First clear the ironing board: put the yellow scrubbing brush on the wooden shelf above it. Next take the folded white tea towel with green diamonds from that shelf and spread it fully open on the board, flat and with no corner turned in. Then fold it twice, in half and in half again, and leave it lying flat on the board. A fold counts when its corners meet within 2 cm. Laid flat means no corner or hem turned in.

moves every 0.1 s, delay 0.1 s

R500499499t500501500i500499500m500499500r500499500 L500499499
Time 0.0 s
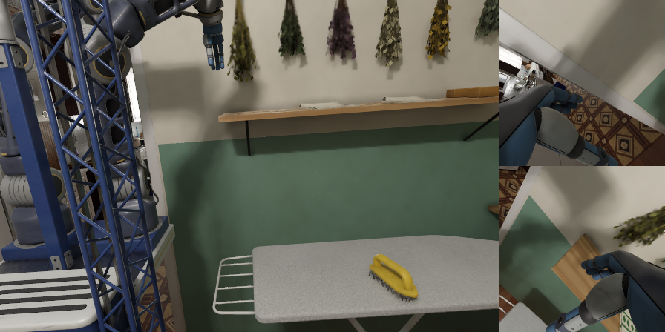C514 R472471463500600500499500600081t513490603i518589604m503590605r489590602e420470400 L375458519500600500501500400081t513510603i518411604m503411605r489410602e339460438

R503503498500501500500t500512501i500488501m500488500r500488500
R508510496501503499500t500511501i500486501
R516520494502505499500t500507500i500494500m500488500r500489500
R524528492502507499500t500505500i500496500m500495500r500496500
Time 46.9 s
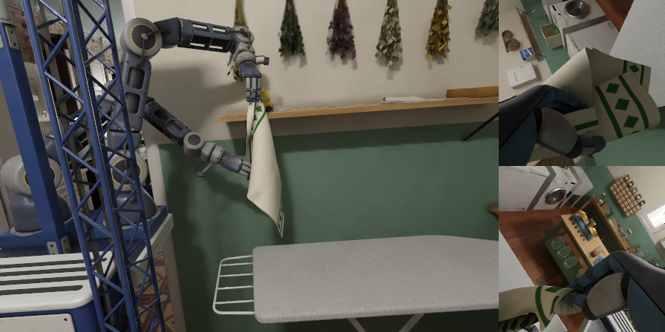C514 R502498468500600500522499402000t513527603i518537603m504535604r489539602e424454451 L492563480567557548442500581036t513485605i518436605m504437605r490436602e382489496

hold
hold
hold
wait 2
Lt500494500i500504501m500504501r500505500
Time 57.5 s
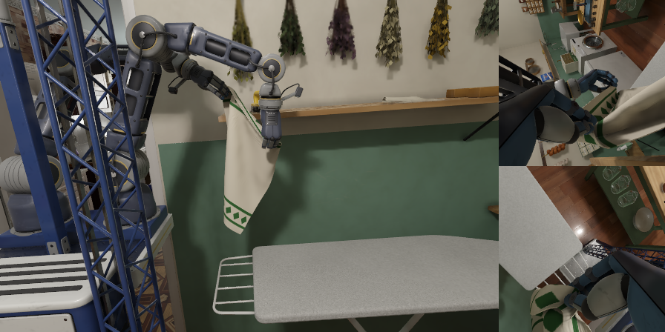C514 R512533447491575566499566425000t512527603i518537604m504534603r489539602e436457439 L476494473570564531462498592000t510462603i518460605m502456608r491452604e354463481

hold
hold
hold
hold
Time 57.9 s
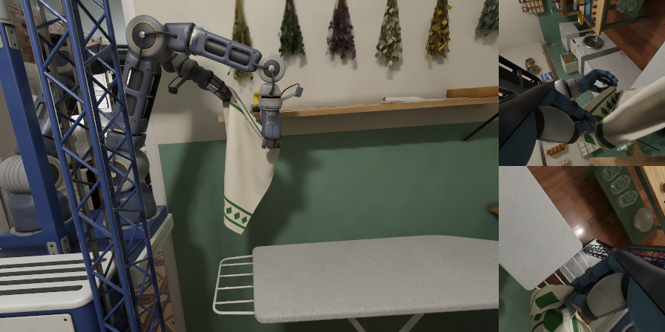C514 R512533447491575566499566425000t512527603i518537604m504534603r489539602e436457439 L476494473570564531462498592000t510462603i518460605m502456608r491452604e354463481

hold
hold
hold
hold
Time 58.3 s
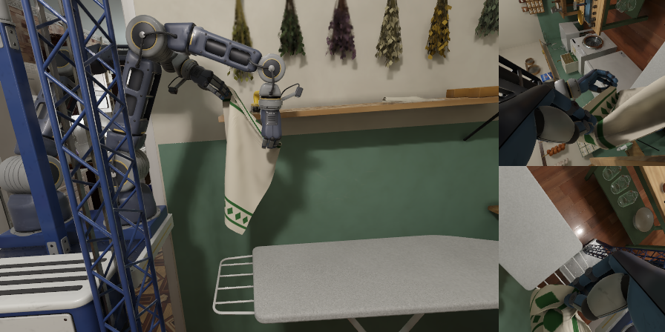C514 R512533447491575566499566425000t512527603i518537604m504534603r489539602e436457439 L476494473570564531462498592000t510462603i518460605m502456608r491452604e354463481

hold
hold
hold
hold
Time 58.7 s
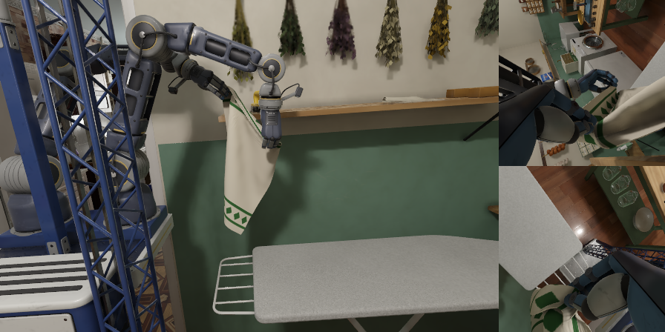C514 R512533447491575566499566425000t512527603i518537604m504534603r489539602e436457439 L476494473570564531462498592000t510462603i518460605m502456608r491452604e354463481

hold
hold
hold
hold
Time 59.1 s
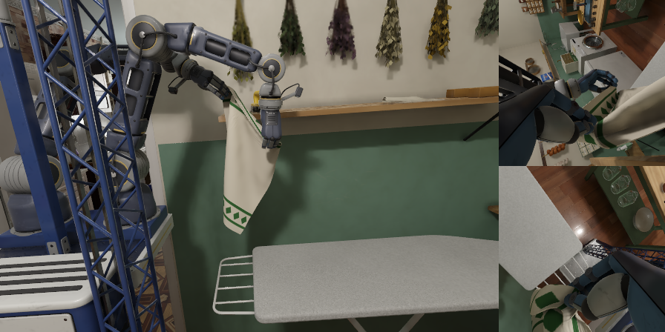C514 R512533447491575566499566425000t512527603i518537604m504534603r489539602e436457439 L476494473570564531462498592000t510462603i518460605m502456608r491452604e354463481

hold
hold
hold
hold
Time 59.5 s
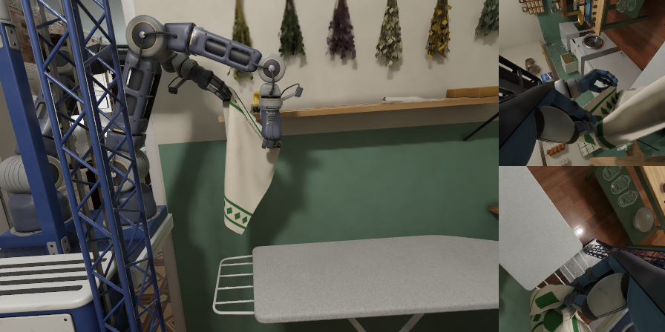C514 R512533447491575566499566425000t512527603i518537604m504534603r489539602e436457439 L476494473570564531462498592000t510462603i518460605m502456608r491452604e354463481

hold
R498508498t505531484i497484490m501496496r500502500
R494512500t502515494i500501499m499510501r499512501
R492515502t500494501i501521502m499523503r498524502
R490516503t501487502i501526502m498529503r500523500
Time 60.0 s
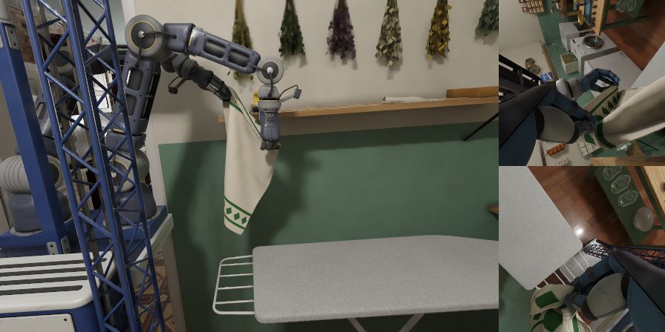C514 R510535448492575566498566425002t509525603i518541604m503539603r488545603e435456439 L476494473570564531461498592000t510462603i518460605m502456608r490453604e354463481

R488513506t502484502i500522501m501521501
R487510506t501490501i499512500m501512500r502507498 L499499499499500499500r501502499
R487510505
R488510505t500499500m500502500
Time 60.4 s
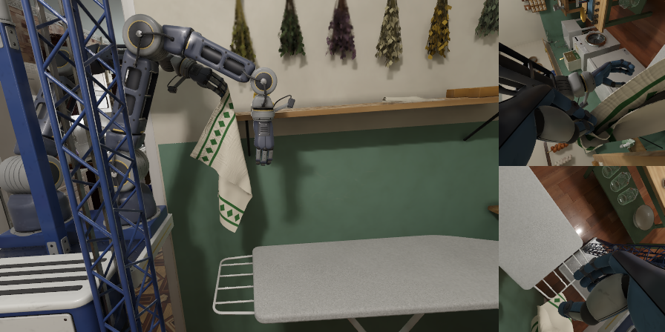C514 R506541450492575565498565424037t513514605i518564606m503564606r489564602e433455440 L475492474572563531461500592000t510461603i518460605m502456607r490461600e353463481

R489509505r500501500
R491507504
R494504501
hold
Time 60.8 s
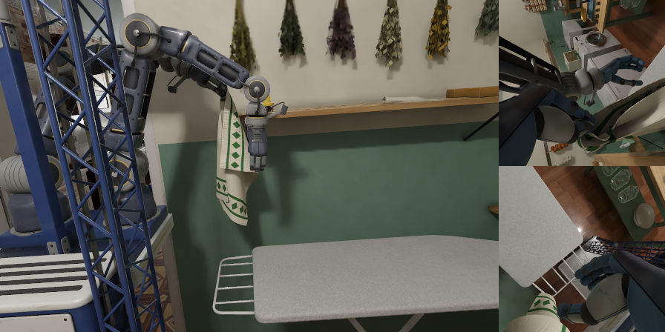C514 R502545452492576565498565424040t513513605i518565606m503566606r490566602e431455440 L475492474572563530461500592000t510461603i518460605m502456607r491462600e353463481

hold
hold
R500499499
hold
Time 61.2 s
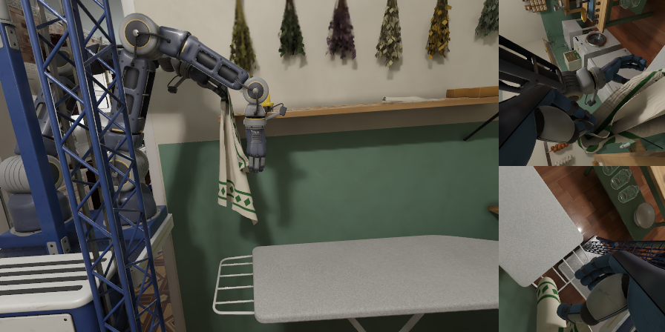C514 R501546452492576565498565424040t513513605i518565606m503566606r489566602e431455440 L475492474572563530461500592000t510461603i518460605m502456607r491462600e353463481

hold
hold
hold
hold
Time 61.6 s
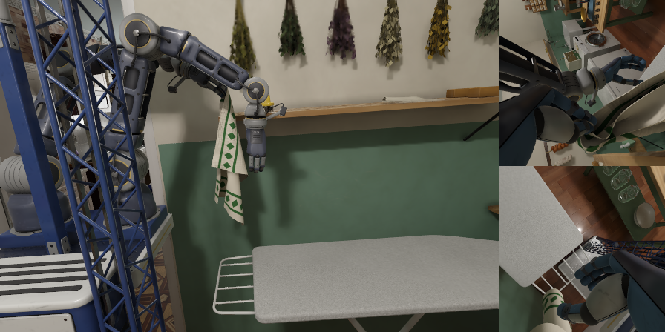C514 R501546453492576565498565424040t513513605i518565606m503566606r489566602e431455440 L475492474572563530461500592000t510461603i518460605m502456607r491462600e353463481

hold
hold
hold
hold
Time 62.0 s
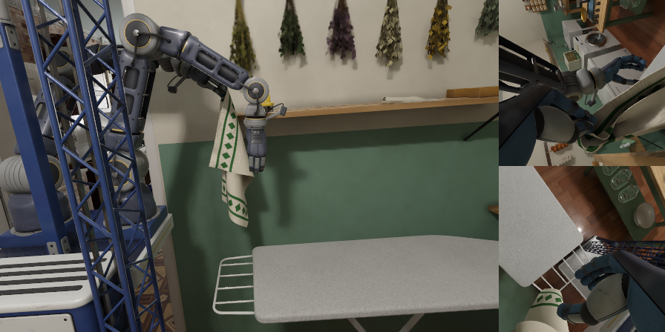C514 R501546453492576565498565424040t513513605i518565606m503566606r489566602e431455440 L475492474572563530461500592000t510461603i518460605m502456607r491462600e353463481

hold
hold
hold
hold
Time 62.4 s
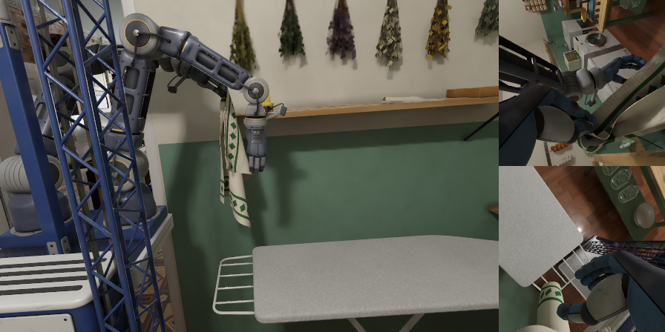C514 R501546453492576565498565424040t513513605i518565606m503566606r489566602e431455440 L475492474572563530461500592000t510461603i518460605m502456607r491462600e353463481

hold
hold
hold
hold
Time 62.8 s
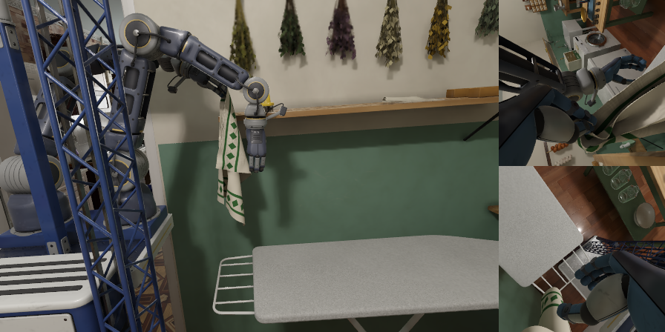C514 R501546453492576565498565424040t513513605i518565606m503566606r489566602e431455440 L475492474572563530461500592000t510461603i518460605m502456607r491462600e353463481

hold
hold
hold
hold
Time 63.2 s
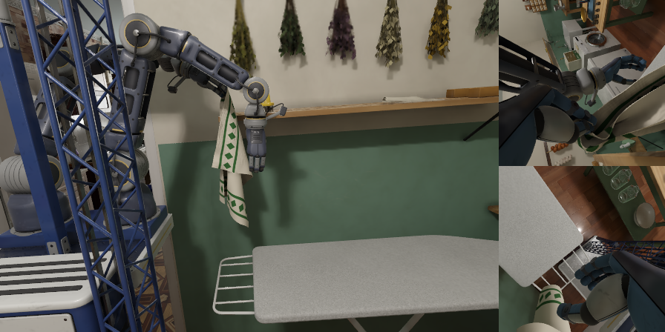C514 R501546453492576565498565424040t513513605i518565606m503566606r489566602e431455440 L475492474572563530461500592000t510461603i518460605m502456607r491462600e353463481

hold
hold
hold
hold
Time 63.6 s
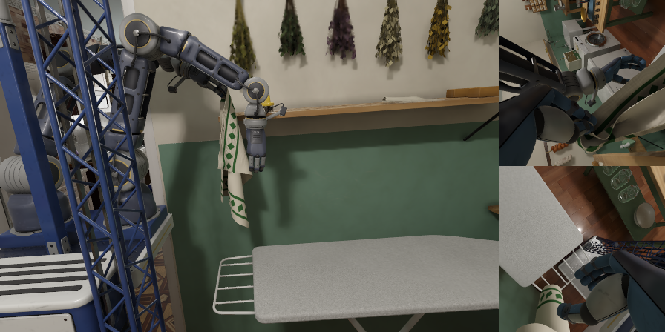C514 R501546453492576565498565424040t513513605i518565606m503566606r489566602e431455440 L475492474572563530461500592000t510461603i518460605m502456607r491462600e353463481

hold
hold
hold
hold
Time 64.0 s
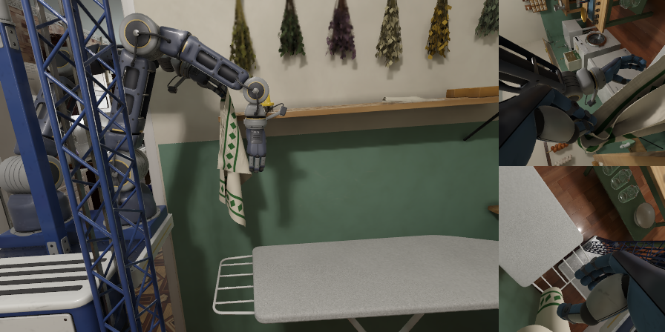C514 R501546453492576565498565424040t513513605i518565606m503566606r489566602e431455440 L475492474572563530461500592000t510461603i518460605m502456607r491462600e353463481

hold
hold
hold
hold
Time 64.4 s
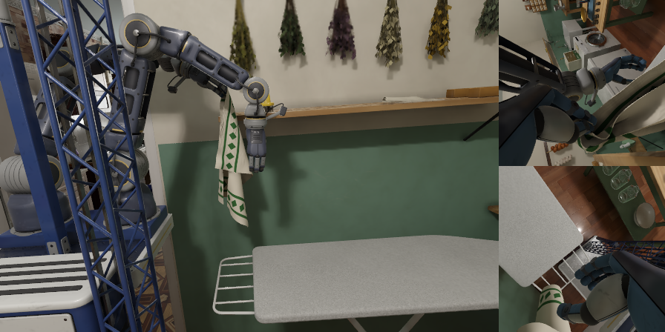C514 R501546453492576565498565424040t513513605i518565606m503566606r489566602e431455440 L475492474572563530461500592000t510461603i518460605m502456607r491462600e353463481

hold
hold
hold
hold
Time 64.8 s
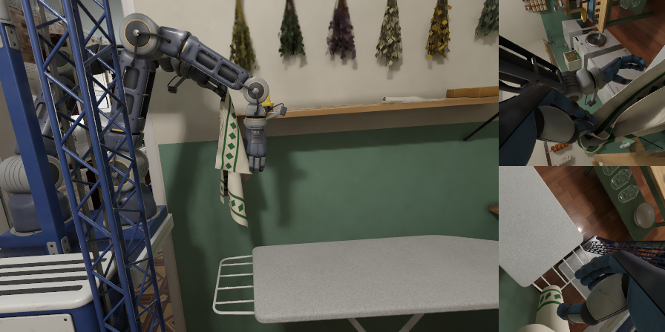C514 R501546453492576565498565424040t513513605i518565606m503566606r489566602e431455440 L475492474572563530461500592000t510461603i518460605m502456607r491462600e353463481

hold
hold
hold
hold
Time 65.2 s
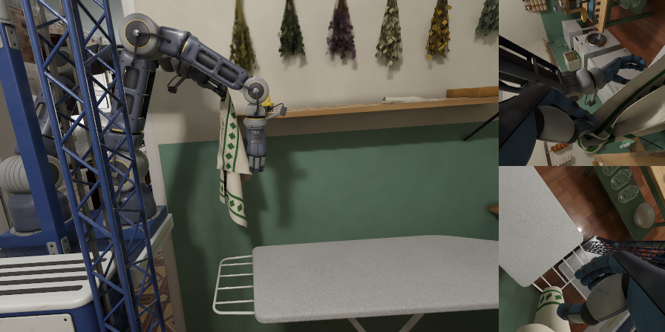C514 R501546453492576565498565424040t513513605i518565606m503566606r489566602e431455440 L475492474572563530461500592000t510461603i518460605m502456607r491462600e353463481

hold
hold
hold
hold
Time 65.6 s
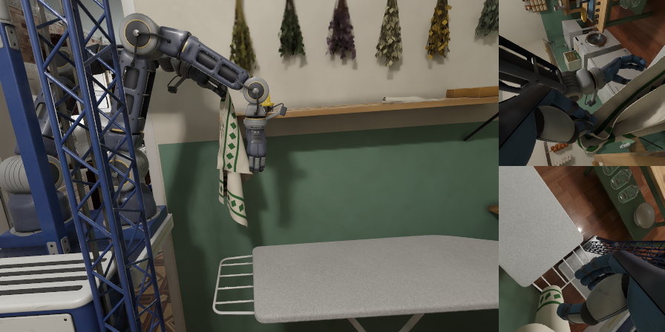C514 R501546453492576565498565424040t513513605i518565606m503566606r489566602e431455440 L475492474572563530461500592000t510461603i518460605m502456607r491462600e353463481

hold
hold
hold
hold
hold
